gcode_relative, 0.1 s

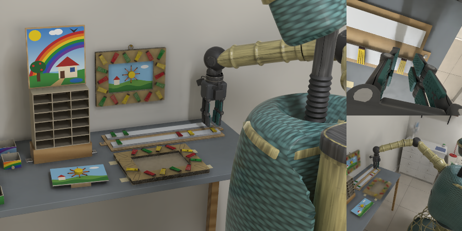R 883 -313 833, 0 1 -100, -12 -99 -1, 30. Base. Camera -745 789 1641, 80 -46 -38, -49 -87 4

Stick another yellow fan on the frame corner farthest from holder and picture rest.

G91 G1 X-0.2 Y0.5 Z-6.3
